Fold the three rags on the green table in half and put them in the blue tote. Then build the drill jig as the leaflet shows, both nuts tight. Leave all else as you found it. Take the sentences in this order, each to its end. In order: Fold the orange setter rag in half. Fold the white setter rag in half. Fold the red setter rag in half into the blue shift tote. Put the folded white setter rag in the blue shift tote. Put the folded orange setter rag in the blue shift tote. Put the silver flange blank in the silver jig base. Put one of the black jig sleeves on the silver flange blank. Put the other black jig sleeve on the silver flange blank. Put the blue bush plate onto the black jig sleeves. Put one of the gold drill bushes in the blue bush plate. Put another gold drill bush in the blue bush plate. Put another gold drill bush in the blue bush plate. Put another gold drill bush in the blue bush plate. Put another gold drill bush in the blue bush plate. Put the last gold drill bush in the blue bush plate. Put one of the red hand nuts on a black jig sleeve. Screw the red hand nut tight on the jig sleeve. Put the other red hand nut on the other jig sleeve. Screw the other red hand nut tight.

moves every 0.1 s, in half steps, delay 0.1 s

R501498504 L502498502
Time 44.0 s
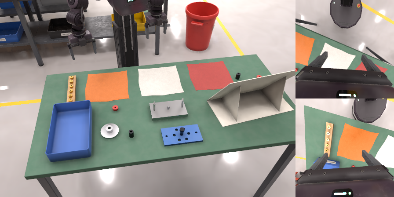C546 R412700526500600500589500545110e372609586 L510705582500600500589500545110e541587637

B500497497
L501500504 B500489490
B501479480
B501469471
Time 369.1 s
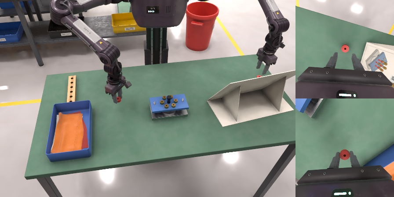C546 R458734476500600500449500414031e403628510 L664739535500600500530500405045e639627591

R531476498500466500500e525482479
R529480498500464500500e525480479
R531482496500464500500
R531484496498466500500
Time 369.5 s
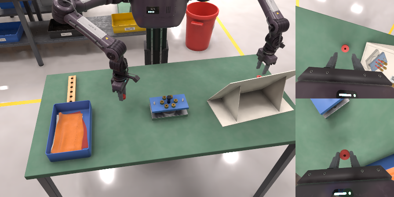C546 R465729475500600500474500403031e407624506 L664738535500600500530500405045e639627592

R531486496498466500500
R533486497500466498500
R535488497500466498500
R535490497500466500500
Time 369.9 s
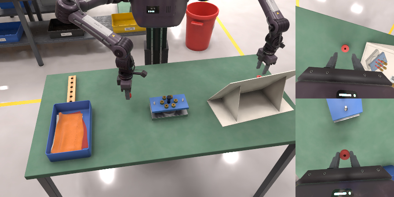C546 R472726474500600500501500400031e413622502 L664739535500600500530500405045e639627591

R535492497500466500500
R535494497500466500500
R536494495498466500500
R535496497498466500500
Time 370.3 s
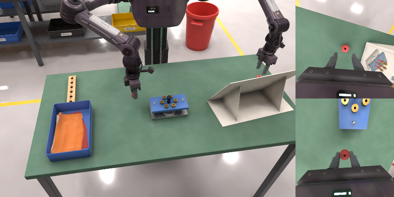C546 R481724473500600500527500404031e420620498 L664739535500600500530500405045e639627591

R537498497500466500500
R538498495500464500500
R538498495500464498500
R537500497500466498500
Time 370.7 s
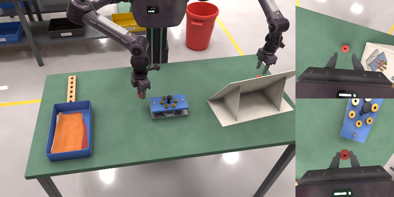C546 R490724472500600500552500415031e428619494 L664738535500600500530500405045e639627591

R535502499500466500500
R533504497498466500500
R533506497498466500500
R531508498500466500500
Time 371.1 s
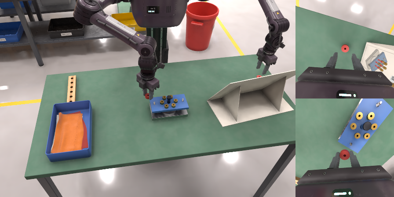C546 R498725470500600500573500431031e436619491 L664739535500600500530500405045e639627591

R525510499500470500500
R518512500500476500500
R510512500498482498500
R504510501498488498500
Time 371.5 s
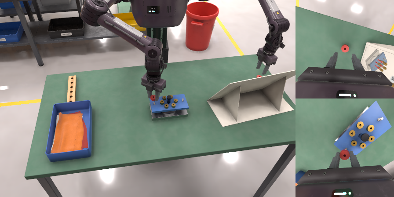C546 R504727470500600500586500450031e443619490 L664739535500600500530500405045e639627591

R500506502500494500500
hold
hold
hold
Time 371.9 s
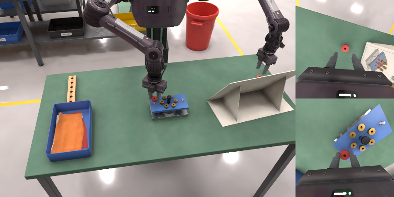C546 R505729470500600500589500455031e444620489 L664738535500600500530500405045e639627592

hold
R496500499
R496504499
R498504500
R498504502
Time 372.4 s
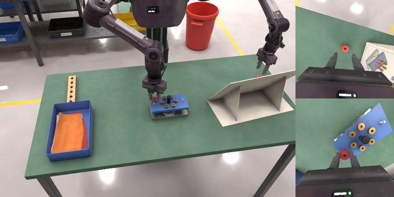C546 R505729469500600500589500455031e444620489 L664739535500600500530500405045e639627592

R497504504
R497504504
R498504502
R500504502
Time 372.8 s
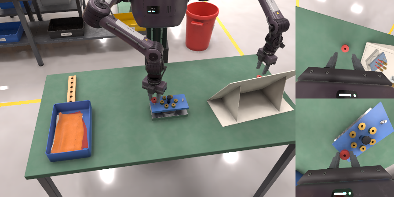C546 R505730469500600500589500455031e445621489 L664739535500600500530500405045e639627591

R500504502
R498504502
R498504502
R498504502
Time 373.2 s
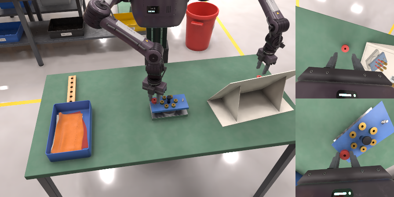C546 R505732469500600500589500455031e445622489 L664739535500600500530500405045e639627591

R498504502
R498504502
R498504502
R498504502
